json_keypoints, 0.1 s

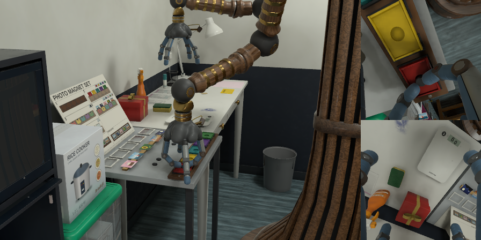R 745 -177 302, 0 0 -100, 0 100 0, 195, tips 0 -110 179, 109 0 179, 0 109 179, -109 0 179. L 361 400 25, 0 0 -100, -80 -60 0, 13, tips 0 17 163, 137 0 165, 0 -16 163, -137 0 164. Base. Camera -343 1548 631, 50 -81 -30, -85 -53 0
{"right": {"points": [744.8, -176.9, 422.3, 744.6, -284.4, 302.1, 744.7, -69.0, 302.5], "thumb": [0.0, -109.6, 178.9], "index": [109.4, 0.0, 179.0], "middle": [0.0, 109.4, 179.0], "ring": [-109.4, 0.0, 179.0]}, "left": {"points": [361.2, 400.8, 145.2, 347.5, 390.5, 25.2, 374.1, 410.5, 25.1], "thumb": [0.0, 16.8, 162.7], "index": [137.1, 0.0, 165.2], "middle": [0.3, -16.0, 163.3], "ring": [-136.7, -0.1, 164.4]}, "base": [0.0, 0.0, 0.000]}

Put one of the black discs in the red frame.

{"right": {"points": [744.8, -176.8, 422.3, 744.7, -284.3, 302.1, 744.8, -68.9, 302.5]}, "left": {"points": [361.2, 399.8, 141.8, 348.9, 390.5, 21.9, 372.8, 408.5, 21.8], "thumb": [0.0, 16.1, 162.1], "index": [140.5, 0.0, 162.2], "middle": [0.3, -14.5, 161.2], "ring": [-136.4, -0.1, 164.7]}, "base": [-0.1, 0.0, 0.000]}
